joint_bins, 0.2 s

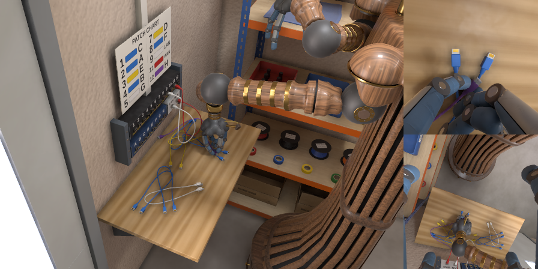R joints -73 104 57 136 -132 -113 -138, 355 -166 592, -19 15 -97, 43 90 5, 195, tips 0 -110 179, 109 0 179, 0 109 179, -109 0 179. L joints 4 83 -128 82 -85 62 -146, 576 -27 22, -14 16 -98, -71 67 21, 0, tips 0 -21 147, 14 0 181, 0 25 104, -14 0 182. Torso joints 480. Base. Camera 266 1226 1254, 22 -72 -66, -94 -34 5

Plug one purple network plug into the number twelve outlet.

128 128 128 128 128 128 128 255 128 128 128 128 128 128 128 128 128 128 128 128 129 130 129 130 128 129 129 0 128 128 130 137 128 132 128 128 128 119 128 132 128 128 128 128
